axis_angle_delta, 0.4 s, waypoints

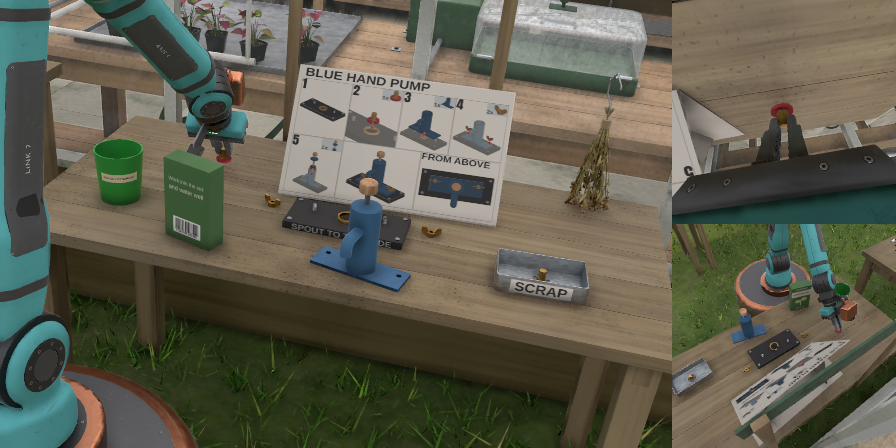R 689 -171 704, 61 0 -79, 2 100 1, 11. Camera -863 -533 1437, 87 7 -49, 12 -99 8

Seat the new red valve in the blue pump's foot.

position: -7.3 -13.7 0.7; rotation: -0.04 0.02 -1.00 14.1; gripper: 0.0
